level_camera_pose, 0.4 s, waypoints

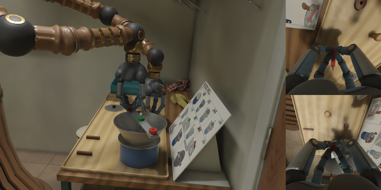R -29 349 941, 0 100 0, 72 0 -69, 22, tips 0 -20 178, 21 1 179, 0 21 178, -21 0 179. L 71 462 1152, 0 100 0, -39 0 -92, 19, tips 0 19 178, 18 0 178, 1 -20 179, -20 0 178. Base. Camera 1337, 2 31 95, 100 -6 0
R493587485500600500572500431022t500500500i500500500m500500500r500500500 L518615538500600500461500408019t500500500i500500500m500500500r500500500 B500500500

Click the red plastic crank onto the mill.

R493587485500600500572500431025t500498500i501500500m500501500r498500500 L518615538500600499461499408004t500493496i490502495m495515491r515493491
